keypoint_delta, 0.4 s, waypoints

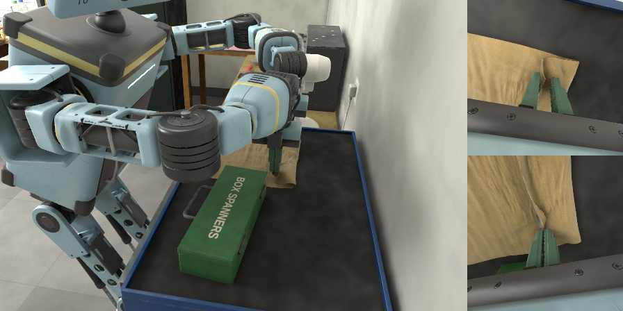R 105 509 757, 1 100 0, 97 -1 -22, 2. L 148 509 918, 1 100 1, 97 0 -23, 18. Base. Camera 545, 0 53 85, 100 0 0

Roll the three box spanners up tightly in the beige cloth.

R500501501486500503513500497 L490500502500500500500500500 B500500500
